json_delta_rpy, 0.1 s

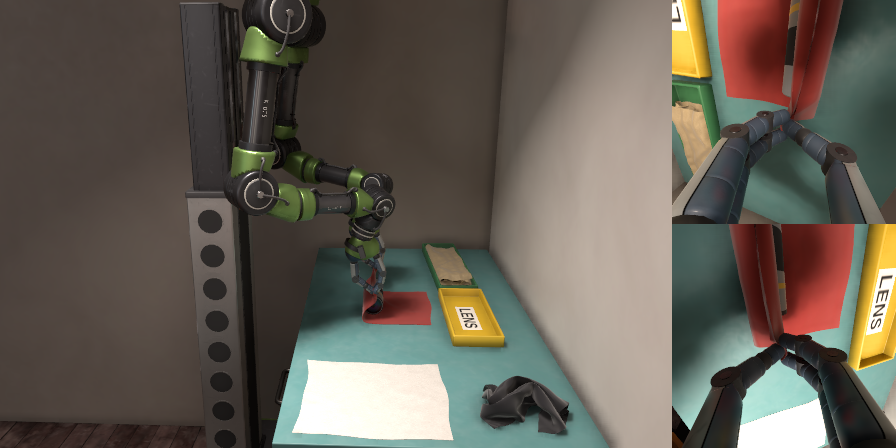R 299 -82 895, 29 0 -96, 96 -1 29, 0, tips 0 -8 145, 12 3 147, -12 3 146. L 304 100 896, 29 -1 -96, -96 1 -29, 0, tips 0 7 145, 12 -2 147, -12 -2 146. Base. Camera 266 -1498 1491, -5 96 -28, 100 5 -1

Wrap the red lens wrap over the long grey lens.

{"right": {"position": {"x": 3.6, "y": -0.4, "z": -1.5}, "rotation": {"roll": 0.2, "pitch": 0.6, "yaw": 0.0}}, "left": {"position": {"x": 3.5, "y": 0.1, "z": -1.2}, "rotation": {"roll": 0.1, "pitch": 0.7, "yaw": 0.0}}}
